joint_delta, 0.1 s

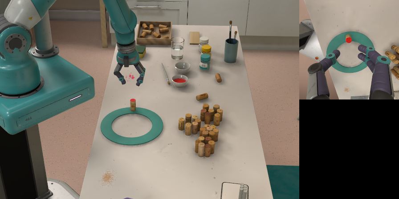R joints -78 42 117 3 17 24, 130 364 126, -1 11 -99, 74 67 6, 35, tips 0 -25 123, 10 24 123, -10 24 123. Torso joints 539. Camera 1234 -532 1000, -62 55 -56, 67 75 -1

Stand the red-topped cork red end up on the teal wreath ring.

R500488500491515502501t500500500i500501500m500500500
